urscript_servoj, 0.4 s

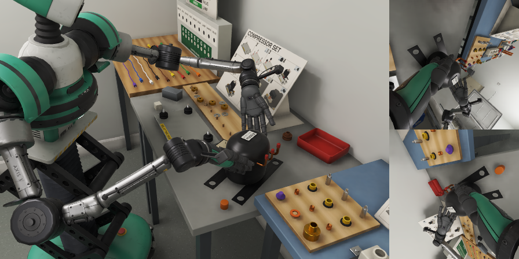R joints 43 33 -34 102 73 -49 132, 595 -9 979, 31 93 20, 38 7 -92, 33, tips 55 104 75, 27 143 96, 1 160 94, -24 151 88, -40 123 85. L joints 66 43 -51 70 125 -66 85, 625 121 982, -2 -98 21, -33 21 92, 32, tips 55 -104 74, 26 -141 100, 1 -161 90, -24 -152 87, -40 -123 85. Torso joints 217. Base. Camera 667 -755 1485, -21 81 -55, 97 25 -1
servoj([0.7476, 0.5730, -0.5856, 1.7850, 1.2779, -0.8489, 2.2991]) # right
rq_move(168) # right
set_thumb([0.055, 0.104, 0.075]) # right
set_index([0.027, 0.143, 0.096]) # right
set_middle([0.001, 0.160, 0.094]) # right
set_ring([-0.024, 0.151, 0.088]) # right
set_little([-0.040, 0.123, 0.085]) # right
servoj([1.1457, 0.7564, -0.8919, 1.2213, 2.1900, -1.1447, 1.4874]) # left
rq_move(169) # left
set_thumb([0.055, -0.104, 0.074]) # left
set_index([0.026, -0.141, 0.100]) # left
set_middle([0.001, -0.161, 0.090]) # left
set_ring([-0.024, -0.152, 0.087]) # left
set_little([-0.040, -0.123, 0.085]) # left
set_torso([0.217])
set_base([0.000, 0.000, 0.0000])

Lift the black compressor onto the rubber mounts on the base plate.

servoj([0.7564, 0.5930, -0.5902, 1.8151, 1.2848, -0.8593, 2.3306]) # right
rq_move(215) # right
set_index([0.026, 0.143, 0.097]) # right
set_middle([-0.002, 0.134, 0.118]) # right
set_ring([-0.019, 0.125, 0.114]) # right
servoj([1.1460, 0.7788, -0.8913, 1.2615, 2.1939, -1.1392, 1.5118]) # left
rq_move(215) # left
set_thumb([0.056, -0.104, 0.074]) # left
set_index([0.026, -0.144, 0.096]) # left
set_middle([-0.009, -0.135, 0.116]) # left
set_ring([-0.015, -0.130, 0.111]) # left
set_base([0.000, 0.000, -0.0001])
